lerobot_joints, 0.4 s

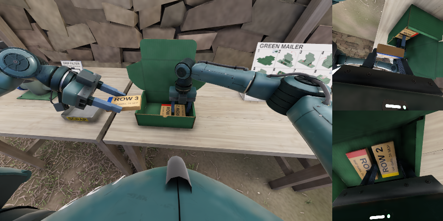R joints 87 16 -90 80 87 -89 64, 501 -34 817, 0 -1 -100, 1 -100 1, 62. L joints 57 80 -45 127 126 -60 139, 363 174 975, 14 -80 -58, 99 17 0, 54. Torso joints 275. Base. Head 4 45. Camera 110 6 1204, 70 5 -71, 8 -100 0
{"right_j1.pos": 86.7, "right_j2.pos": 15.9, "right_j3.pos": -89.6, "right_j4.pos": 80.3, "right_j5.pos": 86.8, "right_j6.pos": -89.3, "right_j7.pos": 63.6, "right_grip.pos": 56, "left_j1.pos": 57.1, "left_j2.pos": 80.2, "left_j3.pos": -44.7, "left_j4.pos": 126.9, "left_j5.pos": 126.5, "left_j6.pos": -59.5, "left_j7.pos": 139.4, "left_grip.pos": 49, "t1.pos": 274.5, "forward.pos": 0.0, "left.pos": 0.0, "turn_left.pos": 0.0, "pan.pos": 4.4, "tilt.pos": 45.5}

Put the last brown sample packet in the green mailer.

{"right_j1.pos": 93.6, "right_j2.pos": 20.1, "right_j3.pos": -84.7, "right_j4.pos": 84.5, "right_j5.pos": 91.5, "right_j6.pos": -93.4, "right_j7.pos": 57.6, "right_grip.pos": 53, "left_j1.pos": 61.9, "left_j2.pos": 67.3, "left_j3.pos": -46.8, "left_j4.pos": 121.6, "left_j5.pos": 118.5, "left_j6.pos": -63.4, "left_j7.pos": 146.2, "left_grip.pos": 46, "t1.pos": 276.8, "forward.pos": 0.0, "left.pos": -0.2, "turn_left.pos": 0.0, "pan.pos": 4.5, "tilt.pos": 45.5}
